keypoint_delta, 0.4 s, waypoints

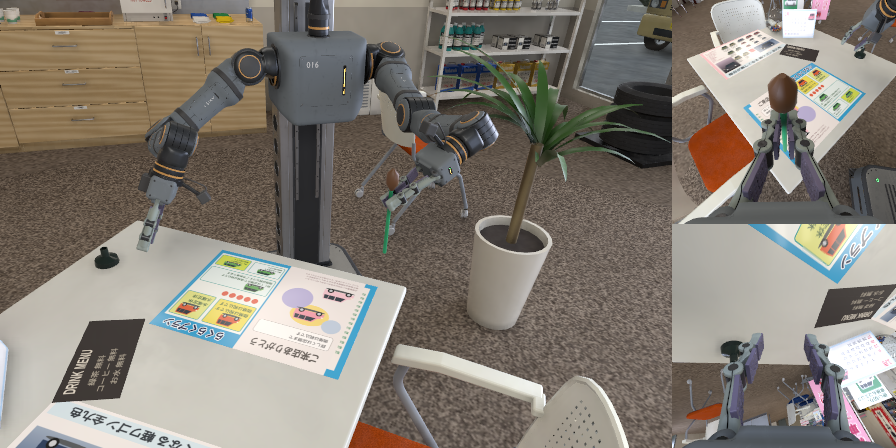R -391 574 866, -32 88 -34, 18 -30 -94, 52. L 128 437 829, -76 50 -41, -48 -1 88, 6. Camera 688, 2 51 86, 100 -4 0

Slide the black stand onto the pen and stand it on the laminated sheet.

R384554505405435503443478509 L500500500503500494497500505
